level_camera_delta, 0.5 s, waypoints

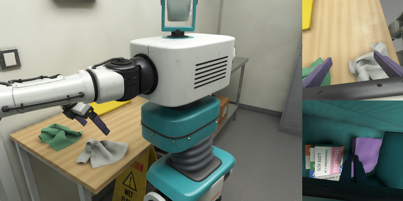R 189 506 1336, 26 89 37, 51 -45 73, 7. L -236 440 779, 30 85 43, 82 0 -57, 125. Base. Camera 536, 0 38 92, 100 1 0

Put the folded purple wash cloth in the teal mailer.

R500500499500500500511 L500500500 B500500500
